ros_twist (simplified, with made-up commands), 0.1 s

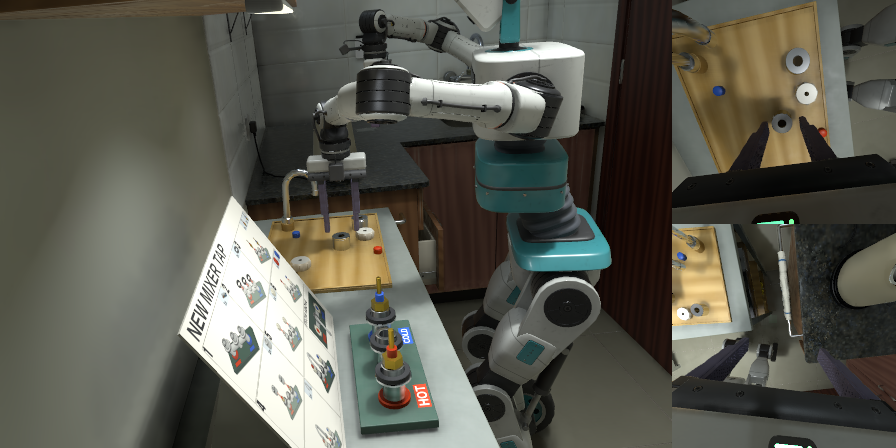R 400 -240 1070, 0 0 -100, 0 -100 0, 128. L 443 161 903, 0 0 -100, -99 -16 0, 56. Base. Camera 188 1274 1367, 22 -90 -37, -98 -20 -9

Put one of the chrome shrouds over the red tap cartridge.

right_twist: {linear: {x: 0.000, y: 0.000, z: 0.000}, angular: {x: 0.00, y: 0.00, z: 0.00}}
right_gripper: {position: 0.128}
left_twist: {linear: {x: 0.000, y: 0.000, z: 0.000}, angular: {x: 0.00, y: 0.00, z: 0.00}}
left_gripper: {position: 0.056}
cmd_vel: {linear: {x: 0.000, y: 0.000}, angular: {z: 0.00}}
